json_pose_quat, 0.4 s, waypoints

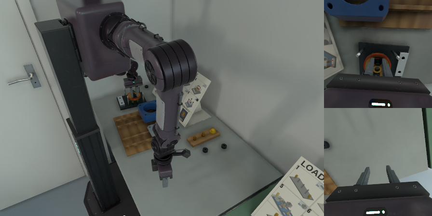R 66 -425 835, 0 0 -100, -41 -91 0, 48. L 269 205 820, 0 0 -100, -97 25 0, 21. Base. Camera -214 -849 1590, 43 66 -61, 83 -56 -2
{"right": {"position": [0.066, -0.425, 0.835], "rotation": [0.000, -0.978, 0.209, -0.001], "gripper": 0.048}, "left": {"position": [0.269, 0.205, 0.820], "rotation": [0.003, 0.612, -0.791, 0.000], "gripper": 0.021}, "base": [0.000, 0.000, 0.000]}

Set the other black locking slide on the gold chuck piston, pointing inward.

{"left": {"position": [0.269, 0.205, 0.815], "gripper": 0.036}, "base": [0.000, 0.000, -0.001]}
